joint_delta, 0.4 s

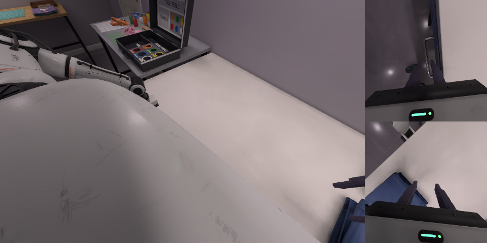R joints 80 53 -73 111 -92 101 -70, 427 -240 992, 0 0 -100, 79 61 0, 60. L joints 90 94 -129 114 73 -55 -72, 272 465 776, 0 0 -100, 99 -13 0, 31. Torso joints 399. Base. Head 45 55. Camera 121 51 1357, 41 41 -82, 71 -71 0

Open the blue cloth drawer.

L487484490486497524507500 B500500500
